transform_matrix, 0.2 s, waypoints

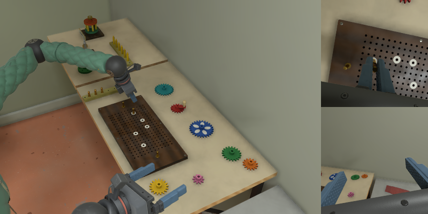R 651 -359 425, 93 37 -7, 37 -90 25, 110. L 735 348 102, 33 6 -94, 16 -99 -1, 9. Base. Camera 475 -867 1121, 23 72 -65, 95 -30 1
right matrix: -0.025 0.372 0.928 0.651 0.255 -0.895 0.366 -0.359 0.967 0.246 -0.072 0.425; gripper: 0.110
left matrix: 0.932 0.159 0.326 0.735 0.149 -0.987 0.058 0.348 0.331 -0.005 -0.944 0.102; gripper: 0.009
base: 0.000 0.000 0.000

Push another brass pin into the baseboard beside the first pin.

right matrix: -0.027 0.372 0.928 0.651 0.255 -0.895 0.366 -0.359 0.967 0.247 -0.071 0.424
left matrix: 0.932 0.150 0.329 0.753 0.140 -0.989 0.054 0.303 0.333 -0.004 -0.943 0.088; gripper: 0.000
base: 0.000 0.000 0.001
